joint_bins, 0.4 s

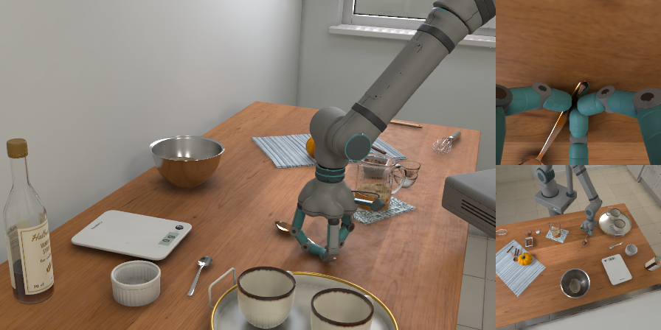R joints -83 20 29 90 0 39 -22, 148 517 -1, 0 1 -100, -26 96 1, 7, tips 0 -19 161, 8 5 161, -9 6 161. Camera -813 1119 636, 85 -37 -36, -39 -92 3

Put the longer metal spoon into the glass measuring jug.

128 123 126 130 128 132 128 0 128 128 128 128 128 128 128 128 128
